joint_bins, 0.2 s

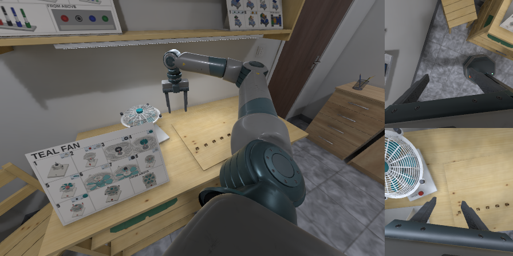R joints 111 75 -103 100 -84 97 69, 523 -540 214, -1 0 -100, -71 -70 1, 80. L joints 14 116 5 110 121 -98 21, 378 532 386, 0 0 -100, 0 -100 0, 128. Torso joints 671. Base. Head -56 40. Camera 101 -70 606, 43 -63 -64, -83 -56 0

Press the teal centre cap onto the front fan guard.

done
